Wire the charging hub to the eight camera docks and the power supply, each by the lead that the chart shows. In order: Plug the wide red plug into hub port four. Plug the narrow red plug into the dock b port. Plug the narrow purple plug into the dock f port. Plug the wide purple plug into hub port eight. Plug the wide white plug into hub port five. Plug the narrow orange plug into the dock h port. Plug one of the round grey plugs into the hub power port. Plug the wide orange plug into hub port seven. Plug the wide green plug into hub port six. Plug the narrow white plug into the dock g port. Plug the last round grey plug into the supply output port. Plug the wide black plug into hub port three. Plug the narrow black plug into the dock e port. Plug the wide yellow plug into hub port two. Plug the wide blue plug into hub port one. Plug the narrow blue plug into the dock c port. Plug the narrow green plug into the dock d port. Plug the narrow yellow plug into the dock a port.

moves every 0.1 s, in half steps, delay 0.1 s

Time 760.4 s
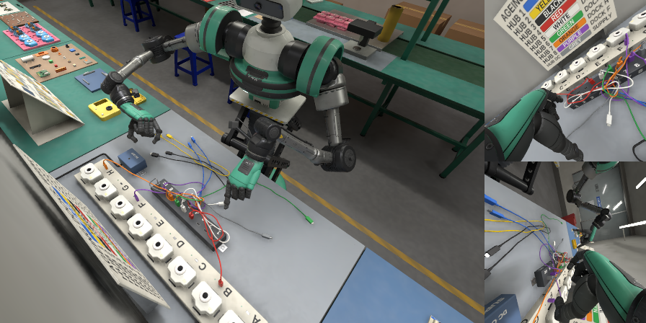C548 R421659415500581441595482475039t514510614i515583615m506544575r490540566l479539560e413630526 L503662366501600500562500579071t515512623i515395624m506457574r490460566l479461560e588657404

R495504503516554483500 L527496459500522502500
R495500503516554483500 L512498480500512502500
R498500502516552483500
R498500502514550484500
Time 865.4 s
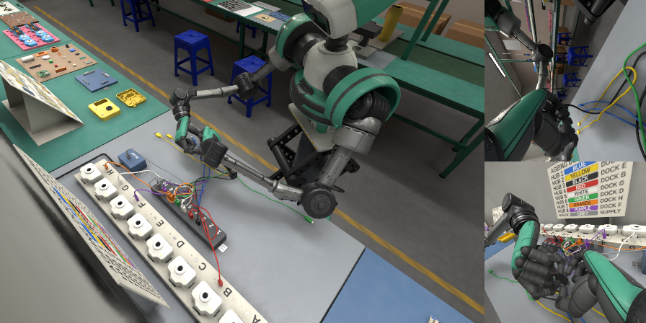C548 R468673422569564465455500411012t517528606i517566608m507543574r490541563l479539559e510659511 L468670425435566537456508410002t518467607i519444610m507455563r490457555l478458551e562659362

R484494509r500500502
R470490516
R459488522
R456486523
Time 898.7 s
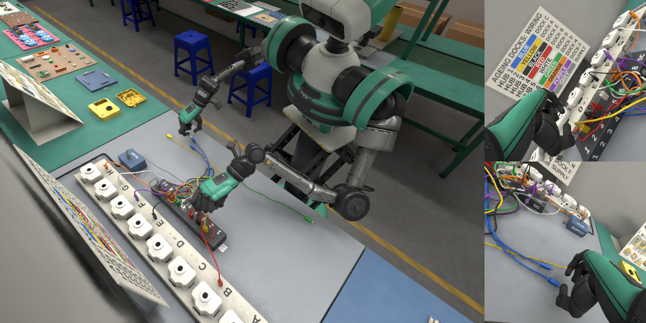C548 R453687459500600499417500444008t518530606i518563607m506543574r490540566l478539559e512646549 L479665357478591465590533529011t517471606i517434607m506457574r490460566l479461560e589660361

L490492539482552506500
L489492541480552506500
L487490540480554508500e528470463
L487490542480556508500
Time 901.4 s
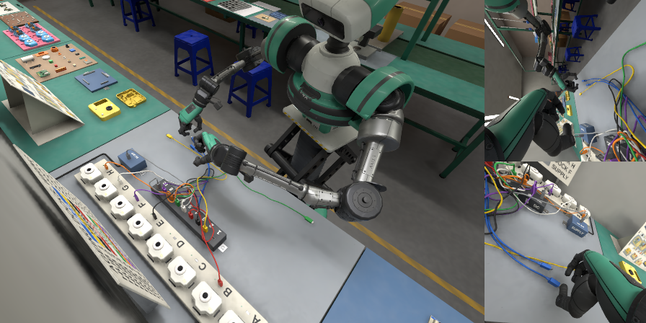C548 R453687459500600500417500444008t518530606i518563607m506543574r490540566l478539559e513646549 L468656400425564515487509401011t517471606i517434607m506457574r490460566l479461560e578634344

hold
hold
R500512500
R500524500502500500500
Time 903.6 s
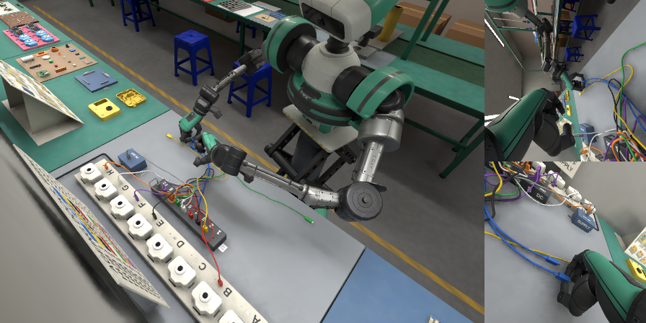C548 R453697459499600500417499444000t518536606i519558607m506543574r490540566l478539559e515650547 L468657400425564515487509401011t517471606i517434607m506457574r490460566l479461560e578634344

Rt500499499i499500500
Rt500501498i500498499m500500498r500500499l501500499
R503508503t501504497i501496497m500500497r500500497l501500497
Rm500500497
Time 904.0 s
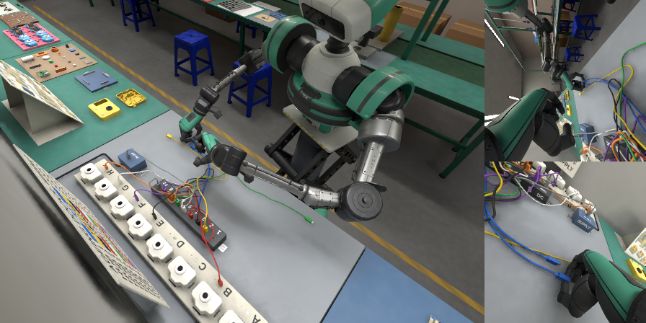C548 R453697459500600500417500444000t518536605i519557606m506543573r490540565l479539559e515650547 L468657400425564515487509401011t517471606i517434607m506457574r490460566l479461560e578634344

Ri500495499m500500497r500500497l501500497
Rt500504499m500500497r500500497
Rm500500497l500500498
Ri501495499m500500497r500500497l500500498
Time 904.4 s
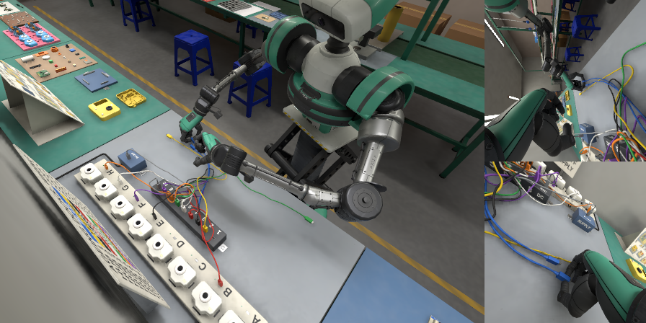C548 R453697459500600500417500444000t518536605i519557606m506543569r490540561l479539555e515650547 L468657400425564515487509401011t517471606i517434607m506457574r490460566l479461560e578634344

Rt500507497i501493497m500500497l500500498
R502500502t501512494i502489494m500500497r500501498l500501498
R502492502t502516490i503485491m500501498
R503472497497496495500m500501498r500501498l500501499
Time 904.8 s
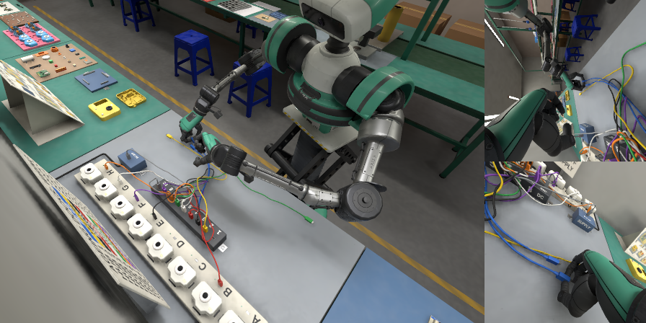C548 R453697459500600500417500444000t518537606i519557607m506544565r490541558l478540553e515649547 L468657400425564515487509401011t517471606i517434607m506457574r490460566l479461560e578634344

R504454489494490491500t502517490i503484490r500501498l500501499
R507442477488480479500i503484490m500501499l500501499
R511442466482474470500m500501499r500501499l500501499
R514450454479468465500r500502499
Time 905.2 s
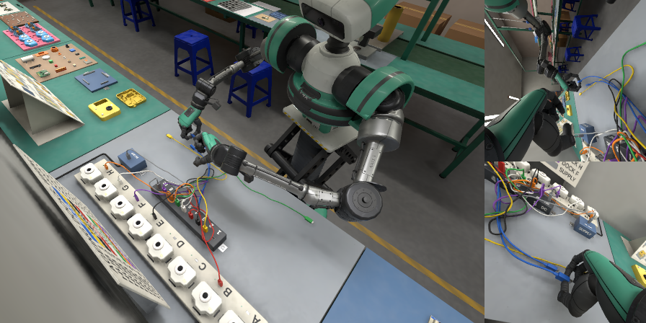C548 R455689456510599495423505437000t518537606i519556607m506545563r490541557l478541552e512647548 L468657400425564515487509401011t517471606i517434607m506457574r490460566l479461560e578634344

R518462445475464462500
R519472441475464462500
R518478443475466462500 L500498502
R519480441477466462500 L499494514
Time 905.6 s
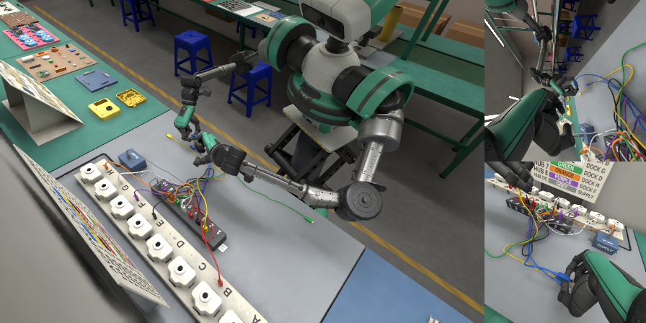C548 R459681445536592486442511419000t518537606i519556607m506545563r490543556l478542551e504647541 L468657400425564515487509401011t517471606i517434607m506457574r490460566l479461560e578634344

R521480439475464462500 L497490532
R521480439476464460500 L494480564e474488507
R521482439476464460500 L491474588e461484510
R521480441477466464500 L493480591500498500500e460488514
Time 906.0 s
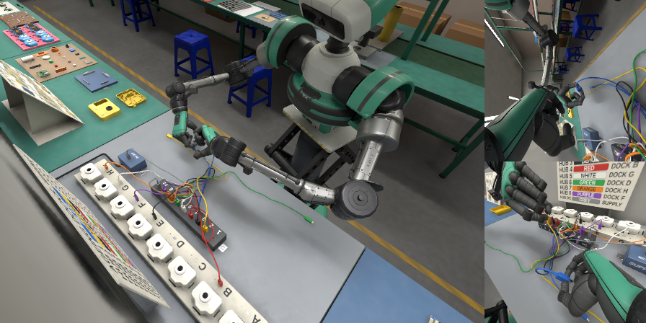C548 R465676431566573485470508405000t518537606i519556608m506545563r490543556l478542551e496654521 L467653411425564515487509401011t517471606i517434607m506457574r490460566l479461560e573632345

R520484447478470467500 L495498579e468498518
R513486460485478476500 L501516551e483506515
R509492475489486483500 L504532528e498514510
R504496489 L507536508e505516503
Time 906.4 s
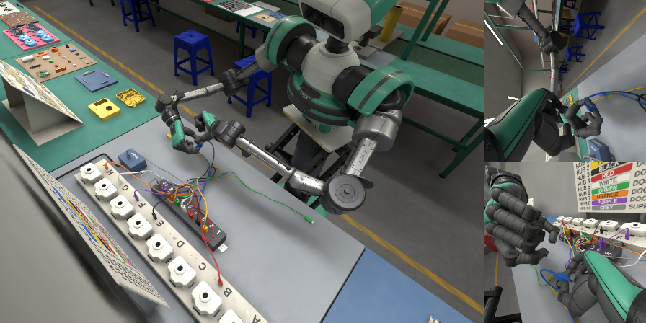C548 R468673423580559490487501401000t518537606i519556608m506545563r490543556l478542551e493654507 L467656422425565515488509401011t517471606i517434607m506457574r490460566l479461560e568632348

R503498497498498498500 L503524503
L502512500
hold
hold
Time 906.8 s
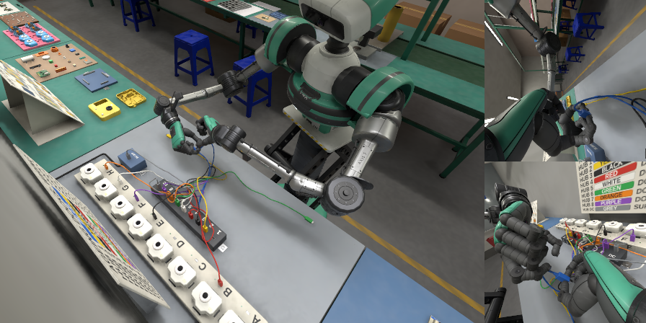C548 R468673423581558490488500401000t518537606i519556608m506545563r490543556l478542551e493655506 L467659423425564515488509401011t517471606i517434607m506457574r490460566l479461560e569634348

hold
L502508502500496500500
L501520504502492502500
L502532509502488502500
L502536511499488504500
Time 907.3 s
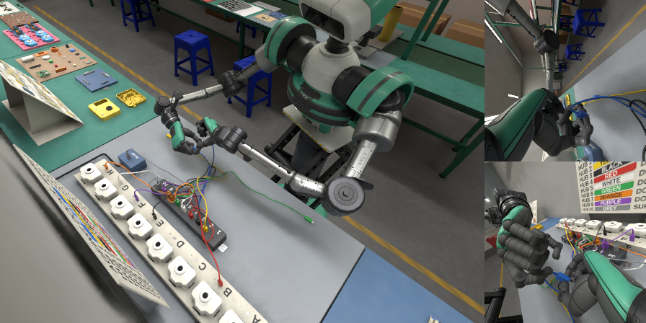C548 R468673423581558490488500401000t518537606i519556608m506545563r490543556l478542551e493654506 L467662423424564513491509401011t517471606i517434607m506457574r490460566l479461560e570635348

L500534510499490504500
L499528506500494502500
L498522502
L498516502
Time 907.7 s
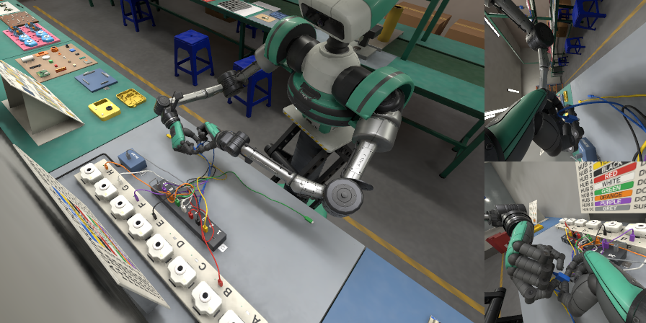C548 R468673423581558490488500401000t518537606i519556608m506545563r490543556l478542551e493655506 L467668425422563508497509400011t517471606i517434607m506457574r490460566l479461560e571638349

hold
L500502500
hold
Ri503483488
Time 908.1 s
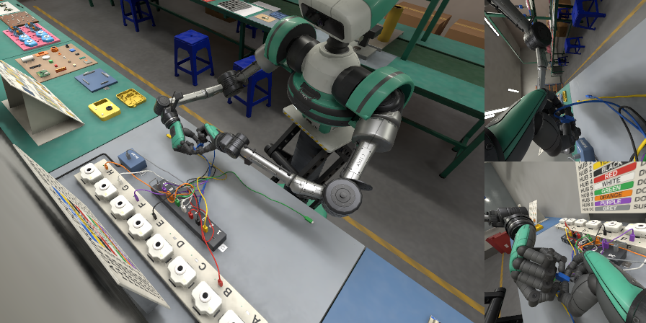C548 R468673423581558490488500401000t517537606i519556608m506545563r490543556l478542551e493655506 L467670425422563508497509400011t517471606i517434607m506457574r490460566l479461560e571639350

hold
Lt500495500i500505500
hold
Li500505500
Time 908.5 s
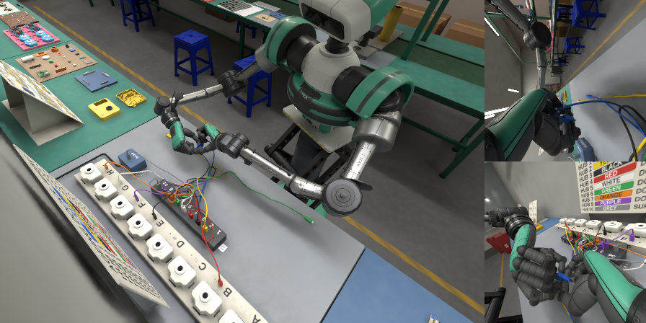C548 R468673423581558490488500401000t518537606i520556608m506545563r490543556l478542551e493655506 L467670425422563508497509400007t517469607i518437608m506457574r490460566l479461560e571639350

Li500505500
Lt500499500i501505500
Lt500498500i501505500
Lt500497500i501505500
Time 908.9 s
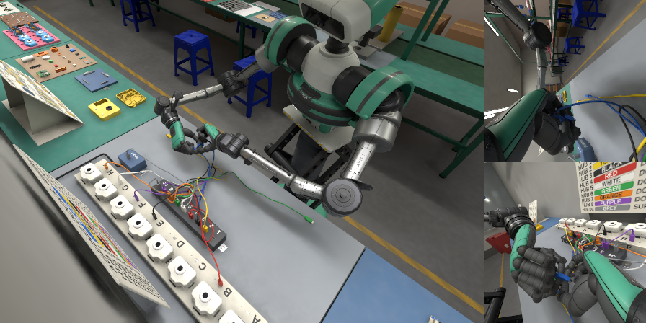C548 R468673423581558490488500401000t518537606i520556608m506545563r490543556l478542551e493655506 L467670425422563508497509400001t517466607i519443608m507457574r490460566l479461560e571639350

Lt500501500i500501500
Lt501492495i501508495m500500499r500500499l500500498
Lt502483490i503516489m500500497r500500497
Lt503478486i505520485m500500497l501500497
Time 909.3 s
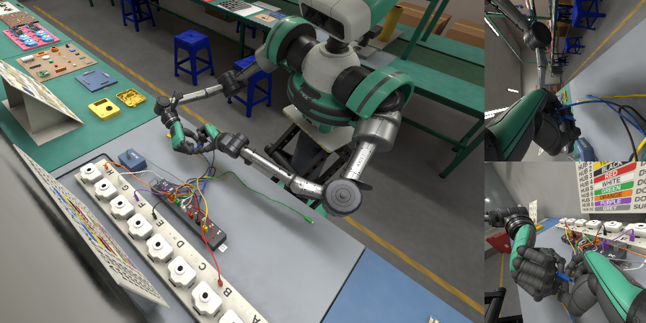C548 R468673423581558490488500401000t518537606i520556608m506545563r490543556l478542551e493655506 L467670425422563508497509400000t517465606i519445608m507457573r490460565l478461559e571638350

Lm500500497r500500497
Lm500500497r500500497l501499497
Li505521485m500500497r500500497
Lm500500497r500500497l500500498
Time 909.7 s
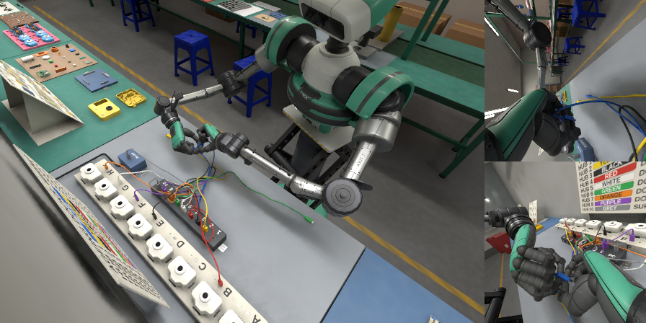C548 R468673423581558490488500401000t518537606i520556608m506545563r490543556l478542551e493655506 L467670425422563508497509400000t517464606i519445608m507456570r490460561l479460555e571638350

Lt503478485m500500497r500499497l500500498
hold
Rt502513493i502487491 Li505521484m500500497r500499498l500499498
Rt500505498i500495497
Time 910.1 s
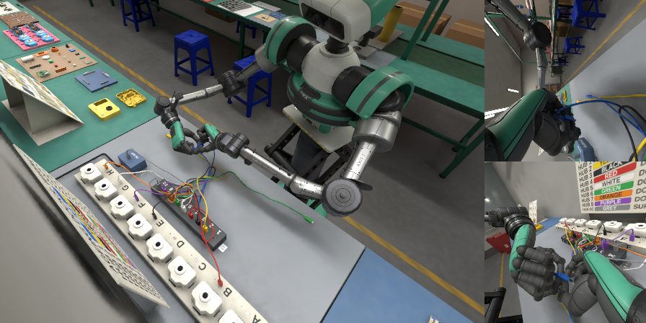C548 R468673423581558490488500401000t518537606i520556608m506545563r490543556l478542551e493654506 L467670425423563508497509400000t517464607i519445608m507456567r490459558l479460553e571638350

Rt500499500i501500500
Ri501501500 Lt503477485m500500497r499499499l500499499
Rt500498500i500502500
Rt501497501i500503500
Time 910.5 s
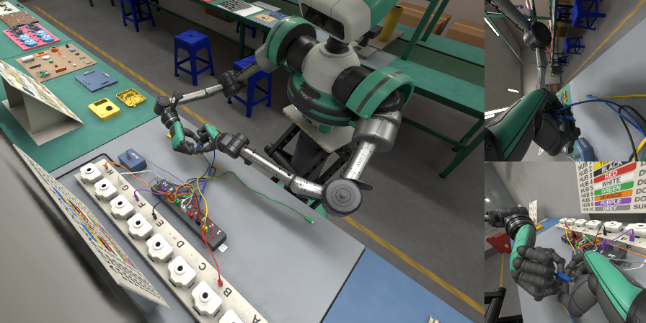C548 R468673423581558490488500401001t517535606i520557608m506545563r490543556l478542551e493654506 L467670425422563508497509400000t517464607i519445609m507456564r490458557l478459551e571639350

Rt501494500i500506500m500499502r500499501l500499501
Rt500493500i499505500m500499505r500499502l500500503
Rt500494500m500500506r500498506l501498505
Rt500496501m500500506r500499504l500499503
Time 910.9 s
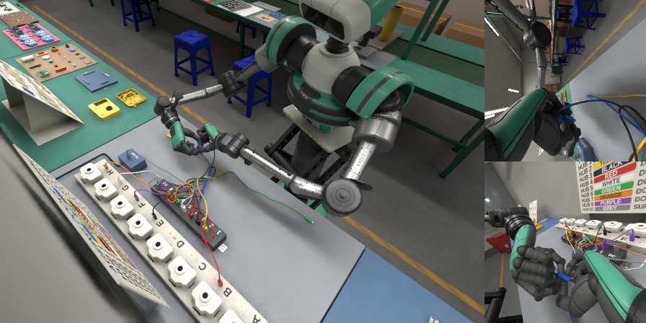C548 R468673423581558490488500401010t518529606i519563608m506544566r490542558l478541553e493654506 L467670425422563508497509400000t517464607i519445609m507456563r490458556l478458551e571639350

Rt500501500i499501500m500500505l501498503
Rm500499504r500498503l501499503
Rm500499503l501499503
R498498500t500501500r500499503
R496498499l500500501
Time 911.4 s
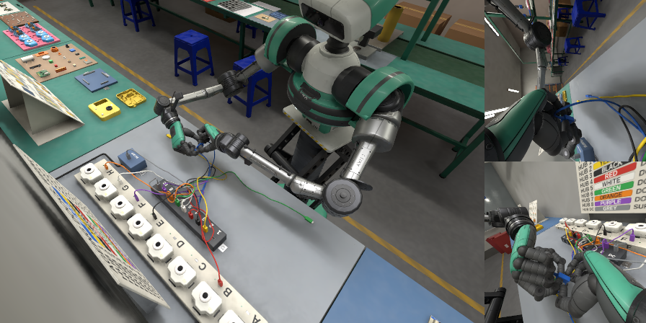C548 R468673423581558490488500401010t518529606i518564608m506544573r491539563l479539558e493655506 L467670425422563508497509400000t517464607i519445609m507456563r490458556l478458551e571639350

R490496500
R483496503r500501501l500500501
R467492503
R454490505
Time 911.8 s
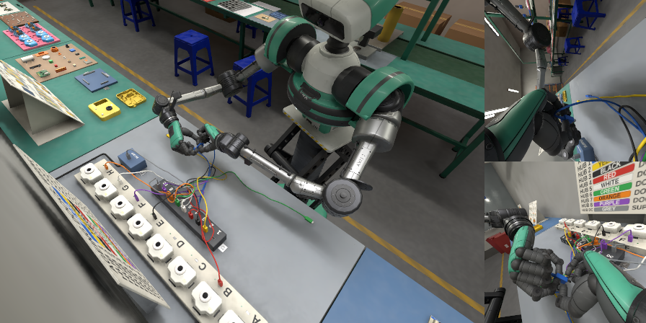C548 R466673423581558490488500401010t518529606i518565608m506543574r491540565l479539559e492654505 L467670425422563508497509400000t517464607i519445609m507456563r490458556l478458551e571639350

R450490504
R458492503
R477494501
hold
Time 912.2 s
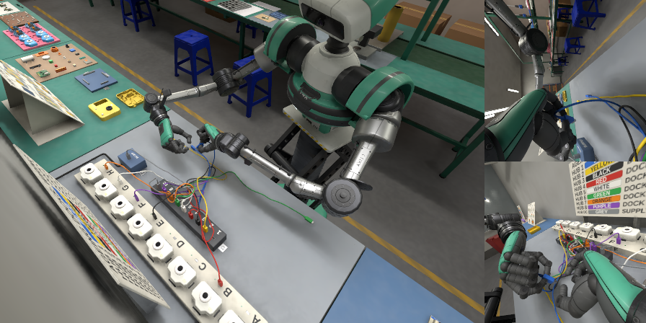C548 R457671424581558490488500401009t518529606i518565608m506543574r491540565l479539560e487649500 L467670425422563508497509400000t517464607i519445609m507456563r490458556l478458551e571639350

hold
hold
R500500502
hold
hold
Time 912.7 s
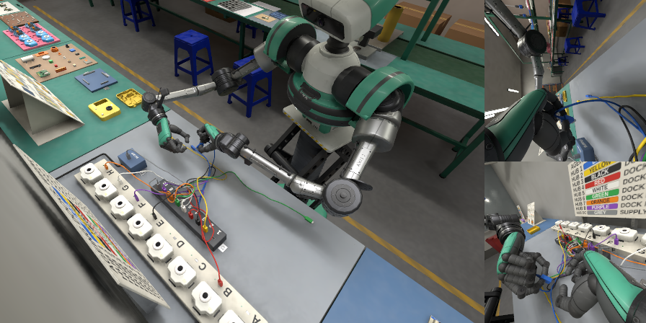C548 R456671424581558490488500401009t518529606i518565608m506543574r491540565l479539560e487648500 L467670425422563508497509400000t517464607i519445609m507456563r490458556l478458551e571639350

hold
hold
hold
hold
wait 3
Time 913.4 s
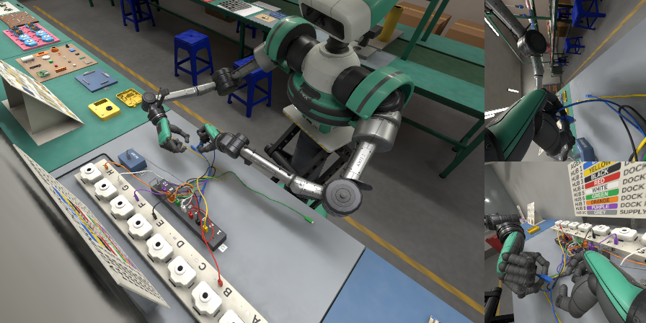C548 R456671424581558490488500401009t518529606i518565608m506543574r491540565l479539560e487648500 L467670425422563508497509400000t517464607i519445609m507456563r490458556l478458551e571639350

R496496509503504505500t500501500i500499500 L503500497502492498500
R491492521508508512500t500504499i500496499m500500499r499500499l500501499 L506500489506484499500
R487486540513518525500t500501499i500499499m500500501r499500500l500501500 L513500478511470498500
R487484552517526534500t500503499i500497499m500500499r500500499l500500499 L519500469513460495500
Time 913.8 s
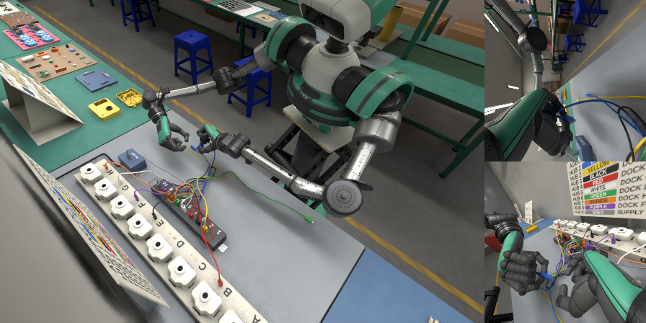C548 R455670426577562489484503401006t518532606i518563607m506543573r490540565l478539559e487649506 L467670423422563504504512401000t517464607i519445609m507456563r490458556l478458551e574640349

R492486556521532543500t500499501i500501501m500500501r500500501l501500500 L524500464518450494500
R500492549523532546500 L525502460518444494500
R508500539523532546500l500500501 L526502456520442494500
R512504531521532543500 L526500454520442494500
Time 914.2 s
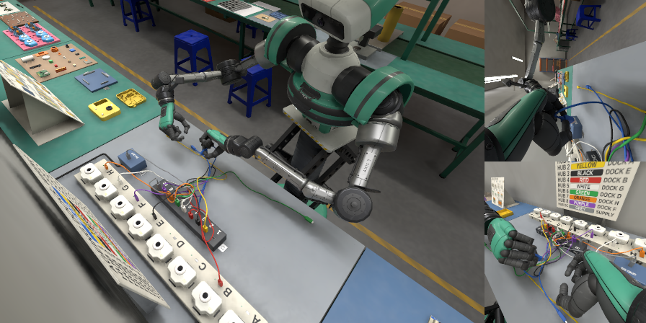C548 R453669436556582486464508407007t518531606i518563608m506543574r490540566l479539559e491648522 L471670417426567489533521408000t517464607i519445609m507456563r490458556l478458551e582648351

R517506528523532546500 L526502456520442494500
R517506526523532546500 L525502458518440494500
R519508527523532546500 L525502458518440494500e534556569
R517508524520528541500 L527500459520442494500e528550569
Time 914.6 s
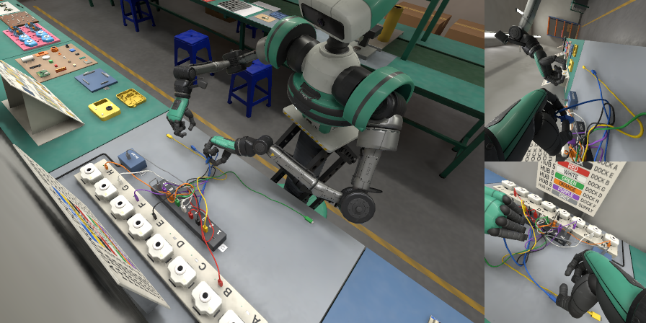C548 R454671442521597492439506421007t518531607i518563608m506543574r490540566l478539560e498642540 L477670406439573470569531435000t517464607i519445609m507456563r490458556l478458551e594663364

R513504517516522532500 L527502459520442494500
R506502509510514521500 L527504459518442494500
R501502504506508509500 L523502458518442492500
L521504459518442492500
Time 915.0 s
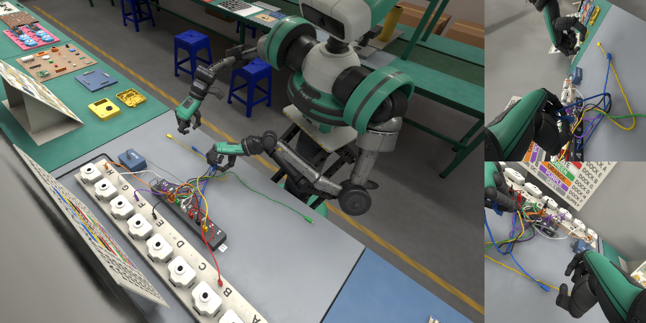C548 R456671446501600499429500430007t518531607i518563608m506543574r490540566l478539560e499641542 L482671399454580461588534466000t517464607i519445609m507456563r490458556l478458551e597669373

L519504459520442492500
L517506457520444492500
L517506459518446492500e469502520
L515506458516446491500e461490492
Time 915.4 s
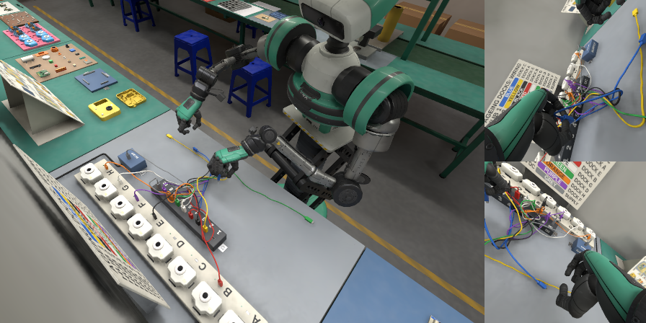C548 R456672446500600500428500431007t518531607i518563608m506543574r490540566l478539560e499641542 L487672389477588459594531512000t517464607i519445609m507456563r490458556l478458551e593673385

R500498500 L513504458518446494500e456484476
L514504456520444494500e455482480
L515504456520444492500e456488497
L515504456520444492500e458492516
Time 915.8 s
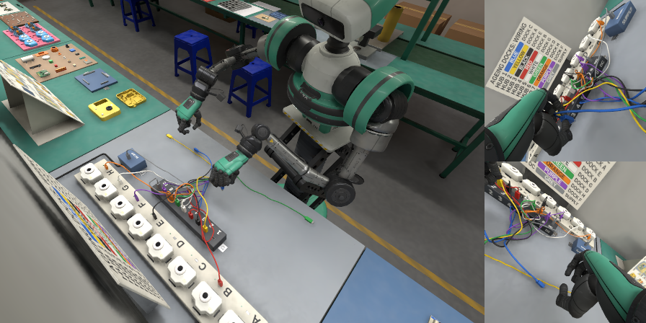C548 R456672446500600500428500431007t518531607i518563608m506543574r490540566l478539560e499641542 L490673381493593465586524545000t517464607i519445609m507456563r490458556l478458551e587671382

L513506458518450492500
L511504457514456493500
L509502457509470496500
L507502459507482497500
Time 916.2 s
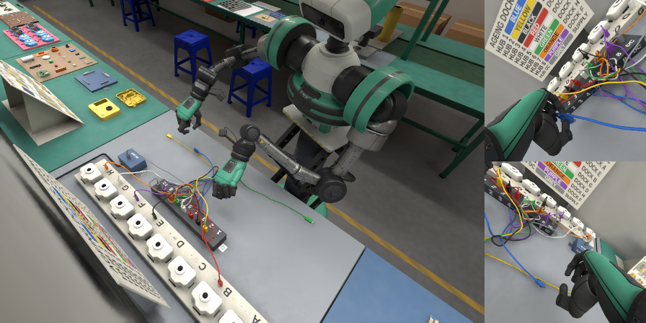C548 R456672446500600500428500431007t518531607i518563608m506543574r490540566l478539560e499641542 L493674372508597477565512575000t517464607i519445609m507456563r490458556l478458551e580670385

L504500460
L504500460500498500500
L505500458
L502500460
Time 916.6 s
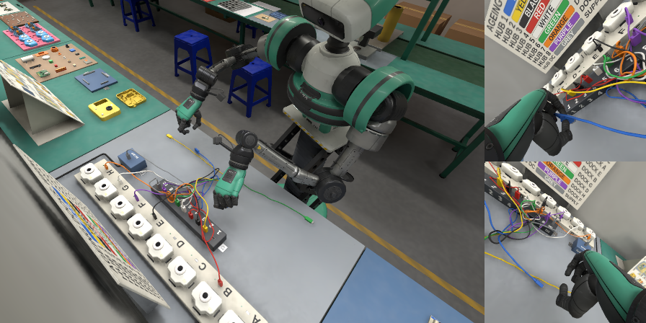C548 R456672446500600500428500431007t518531607i518563608m506543574r490540566l478539560e499641542 L495675363511597480559509580000t517464607i519445609m507456563r490458556l478458551e580669383

L502500462
L503500466
L503500476
L501500484
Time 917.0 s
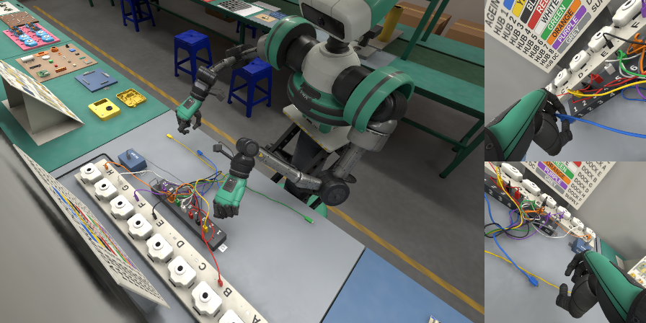C548 R456672446500600500428500431007t518531607i518563608m506543574r490540566l478539560e499641542 L495675356511597480559509580000t517464607i519445609m507456563r490458556l478458551e581668380

hold
L501498496
hold
hold
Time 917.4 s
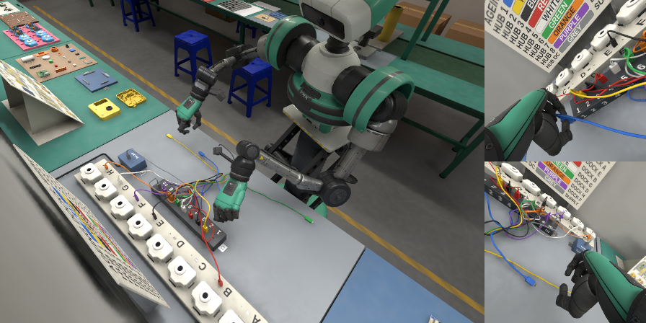C548 R456672446500600500428500431007t518531607i518563608m506543574r490540566l478539560e499641542 L495675354511597480559510580000t517464607i519445609m507456563r490458556l478458551e581668380

hold
hold
hold
L500498502
hold
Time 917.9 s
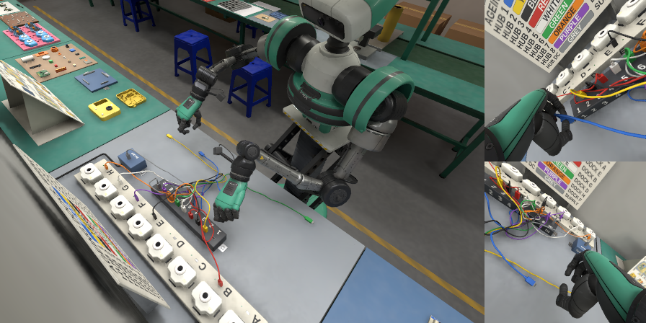C548 R456672446500600500428500431007t518531607i518563608m506543574r490540566l478539560e499641542 L495675354511597480559510580000t517464607i519445609m507456563r490458556l478458551e581668380

hold
hold
L496500491
L490502481
L482502468e490486471
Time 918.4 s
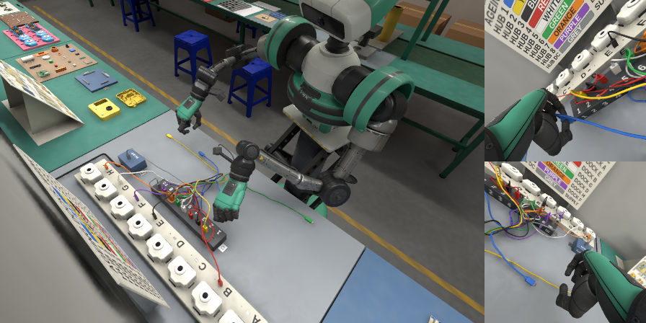C548 R456672446500600500428500431007t518531607i518563608m506543574r490540566l478539560e499641542 L495675354511597480559510580000t517464607i519445609m507456563r490458556l478458551e581668380

L478504460e488478459
L473504453e485478464
L474506458e486482481
L480514467
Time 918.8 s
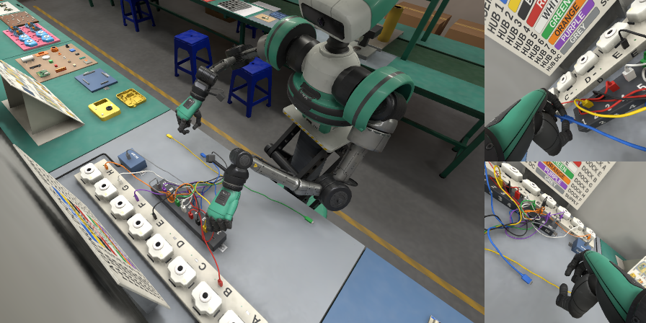C548 R456672446500600500428500431007t518531607i518563608m506543574r490540566l478539560e499641542 L490676346511597480559509580000t517464607i519445609m507456563r490458556l478458551e579665374

L486522479
L491524486
L493518492
L497510495
